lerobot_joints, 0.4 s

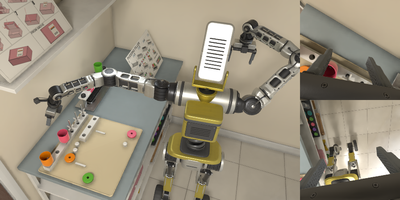R joints 144 40 -112 101 -48 98 -124, 366 -170 415, 0 0 -100, 0 -100 0, 110. L joints 81 77 95 58 -74 -74 -36, -108 811 183, -7 37 -93, 98 19 0, 74. Torso joints 425. Base. Camera -910 88 1250, 70 14 -70, 22 -98 2
{"right_j1.pos": 144.4, "right_j2.pos": 39.7, "right_j3.pos": -111.8, "right_j4.pos": 101.1, "right_j5.pos": -47.8, "right_j6.pos": 98.0, "right_j7.pos": -123.7, "right_grip.pos": 100, "left_j1.pos": 81.2, "left_j2.pos": 77.2, "left_j3.pos": 95.5, "left_j4.pos": 57.8, "left_j5.pos": -73.9, "left_j6.pos": -73.7, "left_j7.pos": -35.6, "left_grip.pos": 67, "t1.pos": 425.2, "forward.pos": 0.0, "left.pos": 0.0, "turn_left.pos": 0.0}

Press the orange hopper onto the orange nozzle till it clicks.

{"right_j1.pos": 144.3, "right_j2.pos": 39.7, "right_j3.pos": -111.8, "right_j4.pos": 101.1, "right_j5.pos": -47.8, "right_j6.pos": 98.0, "right_j7.pos": -123.7, "right_grip.pos": 100, "left_j1.pos": 81.1, "left_j2.pos": 77.3, "left_j3.pos": 95.4, "left_j4.pos": 57.7, "left_j5.pos": -74.0, "left_j6.pos": -73.6, "left_j7.pos": -35.1, "left_grip.pos": 67, "t1.pos": 425.2, "forward.pos": 0.0, "left.pos": 0.0, "turn_left.pos": 11.2}
